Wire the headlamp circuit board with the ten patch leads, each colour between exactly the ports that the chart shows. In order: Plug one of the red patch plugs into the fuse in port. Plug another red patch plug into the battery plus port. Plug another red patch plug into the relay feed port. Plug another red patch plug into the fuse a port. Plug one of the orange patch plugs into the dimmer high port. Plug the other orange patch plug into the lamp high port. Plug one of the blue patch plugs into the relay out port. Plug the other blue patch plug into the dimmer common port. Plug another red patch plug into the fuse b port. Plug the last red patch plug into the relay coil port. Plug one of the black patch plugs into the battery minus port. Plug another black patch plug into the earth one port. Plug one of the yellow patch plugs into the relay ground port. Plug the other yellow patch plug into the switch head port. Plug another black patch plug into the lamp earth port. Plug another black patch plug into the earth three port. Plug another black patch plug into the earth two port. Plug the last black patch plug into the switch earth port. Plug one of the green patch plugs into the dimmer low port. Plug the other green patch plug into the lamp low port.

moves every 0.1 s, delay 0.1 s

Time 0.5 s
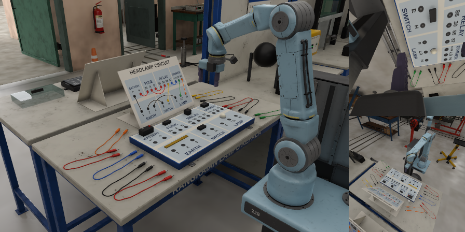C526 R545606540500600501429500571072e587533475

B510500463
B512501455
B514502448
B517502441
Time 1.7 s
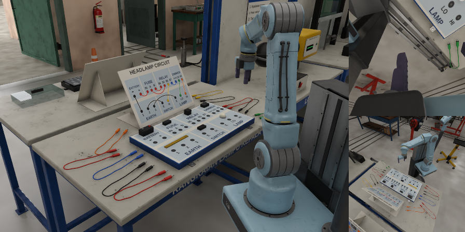C526 R579606548501600500479500598072e579533471

B518514422
B517513426
B515513430
B512513436
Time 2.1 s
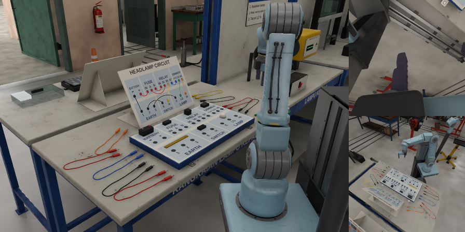C526 R596606542501600500502500600072e577533467

B510512442
B508511448
B507509455
B506508463
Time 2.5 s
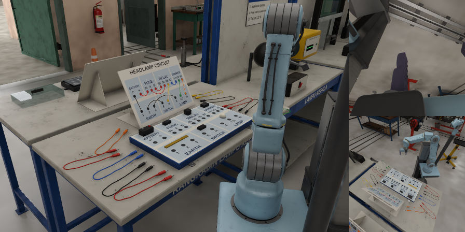C526 R608606534501600500519500598072e577533464

B504506472
B502504482
B500502491
hold
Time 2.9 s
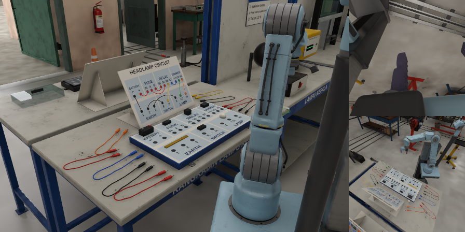C526 R614606530501600500527500596072e577533462

hold
hold
hold
R493497496499500497460
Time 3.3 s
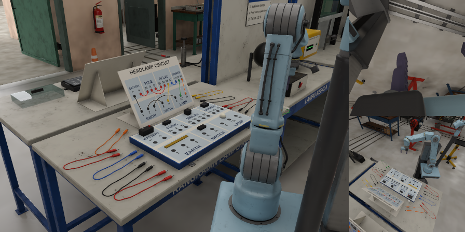C526 R614606530501600500527500596072e577533462

R484495491498499493460
R471499483497498487460
R461507476495497482461
R453513472495496481500
